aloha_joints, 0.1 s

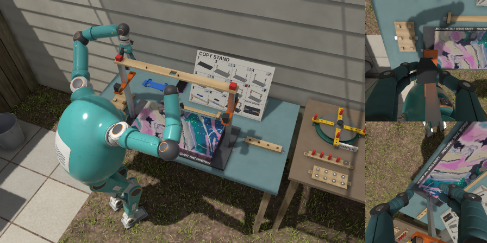R joints 131 104 -79 128 116 -99 -15, 357 -310 1087, 10 -3 -99, 35 93 1, 50, tips 0 -34 145, 12 33 147, -12 33 147. L joints 131 86 -79 108 -54 105 -9, 395 256 1123, -11 -5 -99, 43 -90 0, 25, tips 0 22 145, 12 -20 146, -12 -21 146. Torso joints 425. Base. Camera -264 -1220 2346, 38 54 -75, 78 -62 -4
[2.294, 1.509, -1.383, 1.883, -0.942, 1.832, -0.159, 0.20, 0.000, 0.022, 0.145, 0.012, -0.020, 0.146, -0.012, -0.021, 0.146, 2.279, 1.808, -1.370, 2.233, 2.028, -1.721, -0.257, 0.39, 0.000, -0.034, 0.145, 0.012, 0.033, 0.147, -0.012, 0.033, 0.147, 0.425, 0.000, 0.000, 0.000]

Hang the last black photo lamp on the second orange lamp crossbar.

[2.296, 1.476, -1.386, 1.867, -0.942, 1.817, -0.097, 0.09, 0.000, -0.002, 0.135, 0.012, 0.002, 0.136, -0.012, 0.001, 0.137, 2.279, 1.808, -1.370, 2.234, 2.029, -1.721, -0.257, 0.39, 0.000, -0.033, 0.145, 0.012, 0.033, 0.146, -0.012, 0.033, 0.147, 0.425, 0.000, 0.000, 0.000]
